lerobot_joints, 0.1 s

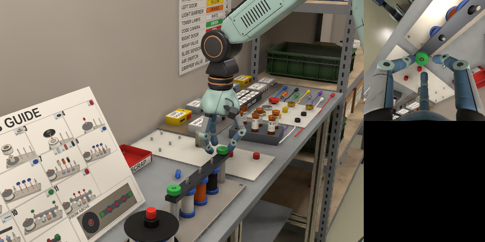R joints 4 4 115 1 51 -21, 383 -28 108, 0 1 -100, 96 27 0, 42, tips 0 -29 146, 25 14 146, -25 14 146. Torso joints 212. Base. Camera -57 858 543, 49 -80 -35, -85 -52 0
{"j1.pos": 4.1, "j2.pos": 4.1, "j3.pos": 115.1, "j4.pos": 1.3, "j5.pos": 50.7, "j6.pos": -20.6, "grip.pos": 29, "thumb_x.pos": 0.0, "thumb_y.pos": -29.1, "thumb_z.pos": 146.5, "index_x.pos": 25.0, "index_y.pos": 14.0, "index_z.pos": 146.4, "middle_x.pos": -25.1, "middle_y.pos": 14.1, "middle_z.pos": 146.1, "t1.pos": 211.8, "forward.pos": 0.0, "left.pos": 0.0, "turn_left.pos": 0.0}

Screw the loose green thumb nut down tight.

{"j1.pos": 3.2, "j2.pos": 3.7, "j3.pos": 115.9, "j4.pos": 1.3, "j5.pos": 50.4, "j6.pos": -19.3, "grip.pos": 31, "thumb_x.pos": 0.0, "thumb_y.pos": -34.1, "thumb_z.pos": 147.5, "index_x.pos": 25.3, "index_y.pos": 14.6, "index_z.pos": 146.4, "middle_x.pos": -25.0, "middle_y.pos": 13.9, "middle_z.pos": 146.1, "t1.pos": 211.7, "forward.pos": -0.1, "left.pos": 0.3, "turn_left.pos": 0.0}
